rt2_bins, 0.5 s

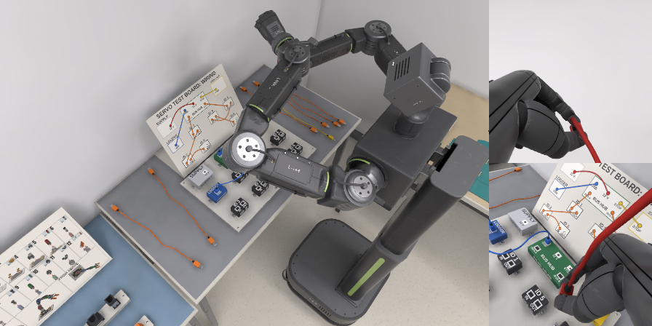R 506 -17 1067, -32 25 -91, 89 41 -20, 2, tips 12 28 104, 14 47 106, 5 37 56, -9 34 51, -18 33 46. L 552 -3 1422, 74 -42 -52, -57 0 -82, 2, tips 13 -28 104, 14 -47 105, 5 -38 53, -9 -36 47, -18 -35 43. Base. Camera -21 725 2067, 37 -40 -84, -75 -66 -2

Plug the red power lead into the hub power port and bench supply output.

0 129 129 128 128 128 128 255 129 129 128 128 128 128 128 129 126 128 129 125 128 129 127 128 130 127 128 129 128 255 128 128 128 128 128 128 128 128 128 128 128 128 128 128 128 128 128 128
